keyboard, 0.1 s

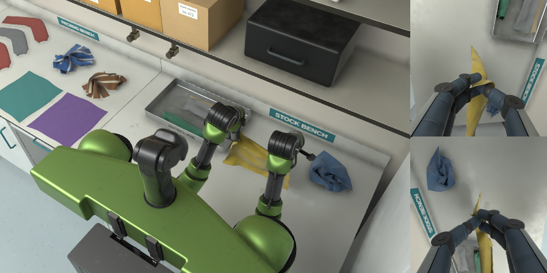R 282 1140 826, 10 98 15, -57 18 -80, 0, tips 0 -4 146, 12 6 147, -12 7 146. L 99 1138 943, 10 98 15, 49 -18 85, 0, tips 0 2 145, 12 -4 147, -12 -1 146. Base. Camera 1437, -1 77 64, 100 1 0

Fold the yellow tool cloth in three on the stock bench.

R> a4 f3 s7 L> a5 f3 s7
